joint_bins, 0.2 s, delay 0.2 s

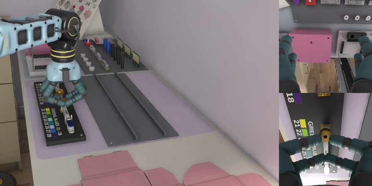R joints 16 71 -32 124 66 -88 44, 366 -306 814, 0 0 -100, 100 -4 0, 9, tips 19 -13 109, 19 13 108, -19 5 108, -19 -6 108. L joints 106 51 -95 94 -79 97 -47, 498 246 1023, 0 0 -100, 0 -100 0, 112, tips 19 66 131, 19 -66 131, -19 -66 131, -19 66 131. Torso joints 663. Base. Camera 243 -1046 1216, 38 82 -43, 92 -38 8

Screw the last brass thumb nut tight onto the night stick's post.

121 125 134 133 124 124 198 0 128 128 128 128 128 128 128 128 128 128 128 128 128 128 128 128 128 128 128 255 128 128 128 128 128 128 128 128 128 128 128 128 128 128 128 128
